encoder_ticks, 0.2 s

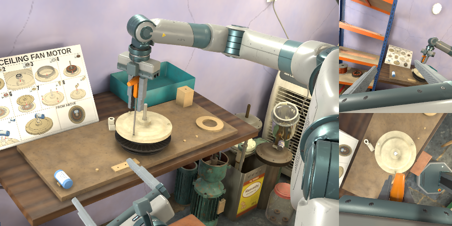R joints 73 47 -68 95 -100 100 146, 636 -318 211, 0 0 -100, -98 19 0, 23. L joints -6 20 16 144 -114 58 4, 502 202 307, 77 -63 -8, -55 -72 43, 128. Torso joints 760. Base. Camera 190 914 920, 23 -85 -48, -95 -31 10
2884,2581,1273,3128,906,3188,3709,23,1976,2277,2227,3687,754,2710,2091,128,760,0,0,2048

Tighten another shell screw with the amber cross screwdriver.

2893,2583,1271,3135,910,3194,3641,10,1976,2277,2228,3688,755,2710,2092,128,760,0,0,2048
